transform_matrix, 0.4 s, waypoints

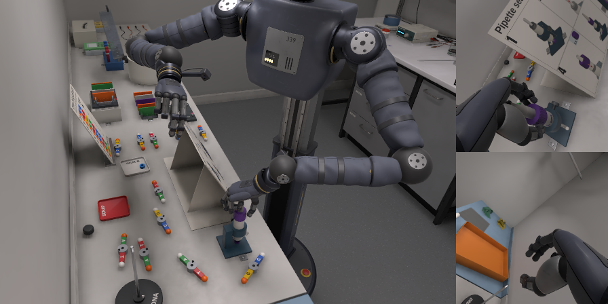R 537 -45 428, 49 30 -82, 46 70 54, 31, tips 15 23 124, 24 70 126, 6 70 125, -10 40 66, -21 39 59. L 404 87 146, 0 1 -100, -31 95 1, 39, tips 15 -20 124, 24 -74 125, 6 -74 125, -10 -41 65, -22 -40 58. Base. Camera 1081 496 902, -68 -47 -57, -60 80 6
right matrix: -0.738 0.461 0.492 0.537 0.642 0.705 0.302 -0.045 -0.207 0.539 -0.817 0.428; gripper: 0.031; thumb: 0.015 0.023 0.124; index: 0.024 0.070 0.126; middle: 0.006 0.070 0.125; ring: -0.010 0.040 0.066; little: -0.021 0.039 0.059
left matrix: -0.952 -0.307 0.002 0.404 -0.307 0.952 0.007 0.087 -0.004 0.006 -1.000 0.146; gripper: 0.039; thumb: 0.015 -0.020 0.124; index: 0.024 -0.074 0.125; middle: 0.006 -0.074 0.125; ring: -0.010 -0.041 0.065; little: -0.022 -0.040 0.058
base: 0.000 0.000 0.000

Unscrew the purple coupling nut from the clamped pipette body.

right matrix: -0.735 0.460 0.498 0.537 0.643 0.705 0.299 -0.045 -0.213 0.541 -0.814 0.428; ring: -0.010 0.041 0.066
left matrix: -0.894 0.448 -0.004 0.407 0.448 0.894 0.003 0.087 0.005 0.000 -1.000 0.147; gripper: 0.040; thumb: 0.015 -0.019 0.125; ring: -0.010 -0.041 0.066; little: -0.021 -0.039 0.060
base: 0.001 0.000 0.000
